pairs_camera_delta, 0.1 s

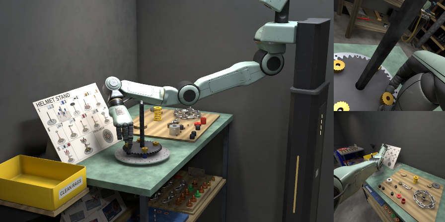R -165 137 2073, 10 96 26, 29 22 -93, 13, tips 20 33 149, 21 79 150, 9 53 80, -13 50 70. Camera 763, 0 -96 -27

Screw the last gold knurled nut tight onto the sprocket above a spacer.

position x=+0 y=+0 z=+0 rotation rx=+0.0 ry=-1.5 rz=-0.4 grip=-5 thumb thumb_x=+0 thumb_y=+2 thumb_z=+0 index index_x=+0 index_y=-3 index_z=-1 middle middle_x=-1 middle_y=-1 middle_z=+10 ring ring_x=+0 ring_y=-2 ring_z=+9
